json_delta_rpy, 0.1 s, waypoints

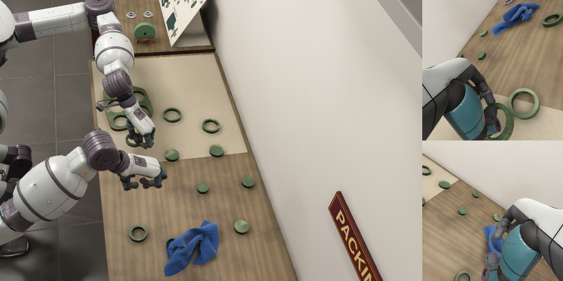R 621 -595 238, 0 0 -100, 100 0 0, 16, tips 24 32 133, 26 84 135, 8 54 93. L 659 -271 58, 1 0 -100, -70 72 -1, 0, tips 25 -44 133, 28 -67 136, 9 -55 79. Base. Camera 490 -1455 1456, 23 62 -75, 97 -24 10

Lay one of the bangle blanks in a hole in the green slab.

{"right": {"position": {"x": 0.0, "y": -0.1, "z": -0.4}, "rotation": {"roll": -0.1, "pitch": 0.2, "yaw": 0.0}, "thumb": {"thumb_x": 0.0, "thumb_y": -0.1, "thumb_z": 0.0}, "index": {"index_x": 0.0, "index_y": 0.2, "index_z": 0.1}, "middle": {"middle_x": 0.0, "middle_y": 0.0, "middle_z": 0.8}}, "left": {"position": {"x": 12.5, "y": 73.2, "z": 1.4}, "rotation": {"roll": 0.9, "pitch": 0.9, "yaw": -1.4}, "thumb": {"thumb_x": 1.6, "thumb_y": -14.6, "thumb_z": -7.4}, "index": {"index_x": 2.3, "index_y": 14.9, "index_z": -9.4}, "middle": {"middle_x": 0.0, "middle_y": 0.0, "middle_z": -0.2}}, "base": {"forward": -0.4, "left": 0.0, "turn_left": 0.0}}
